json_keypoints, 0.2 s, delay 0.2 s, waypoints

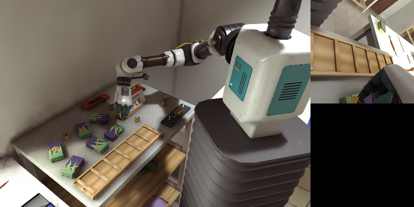R 364 -366 940, 23 0 -97, 0 100 0, 7, tips 15 32 124, 16 62 126, 7 45 63, -10 43 56, -22 42 51. Base. Camera 471 540 1654, -22 -79 -58, -97 24 4
{"arm": {"points": [337.2, -366.0, 1056.8, 364.4, -379.8, 940.0, 364.5, -353.0, 940.0], "thumb": [14.9, 31.7, 124.2], "index": [15.6, 62.1, 125.5], "middle": [6.8, 45.1, 62.8], "ring": [-10.0, 43.0, 55.6], "little": [-21.9, 41.7, 50.7]}, "base": [0.0, 0.0, 0.000]}

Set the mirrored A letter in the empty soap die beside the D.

{"arm": {"points": [334.5, -366.5, 1055.9, 361.6, -375.5, 938.9, 361.0, -355.6, 938.9], "thumb": [16.8, 49.3, 118.5], "index": [18.2, 45.5, 119.7], "middle": [6.8, 45.3, 62.9], "ring": [-10.1, 43.3, 55.5], "little": [-21.3, 41.2, 51.1]}, "base": [-0.5, -0.5, 0.000]}
